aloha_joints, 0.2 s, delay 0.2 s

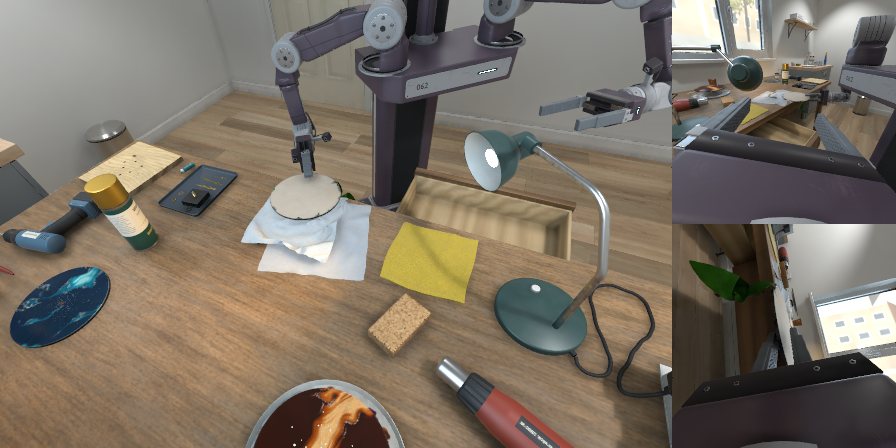R joints 121 98 89 69 85 -97, 173 -473 755, 98 -17 -4, 4 -1 100, 22. L joints 23 71 78 60 102 14, 424 103 935, -15 -99 -7, -96 16 -21, 110. Torso joints 627. Camera 940 -587 1351, -67 16 -72, 31 95 -8
[0.407, 1.246, 1.361, 1.047, 1.779, 0.244, 1.00, 2.112, 1.714, 1.553, 1.213, 1.483, -1.687, 0.20, 0.627]

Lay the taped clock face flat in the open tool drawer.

[0.407, 1.246, 1.361, 1.047, 1.778, 0.244, 1.00, 2.112, 1.713, 1.557, 1.214, 1.482, -1.689, 0.12, 0.627]
